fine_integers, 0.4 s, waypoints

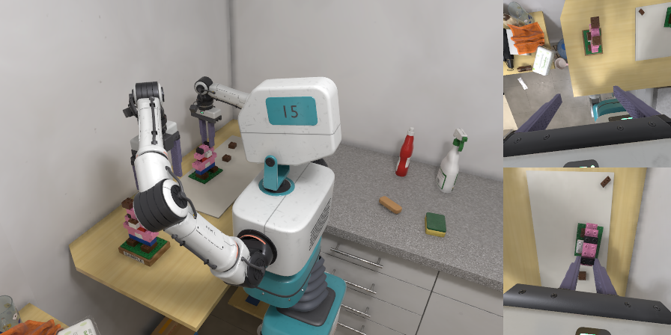R 571 -408 156, 0 0 -100, 99 -14 0, 30. L 331 173 379, 0 0 -100, 0 -100 0, 128. Base. Camera -286 838 1004, 39 -74 -55, -89 -46 0
57146,-40779,15602,23703,20608,-44,3040,33083,17271,37933,31399,24,6,12800,0,0,0

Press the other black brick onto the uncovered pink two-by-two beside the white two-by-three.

57200,-40721,15042,23703,20617,-44,45,33081,17276,37932,31399,24,7,12800,-9,4,0
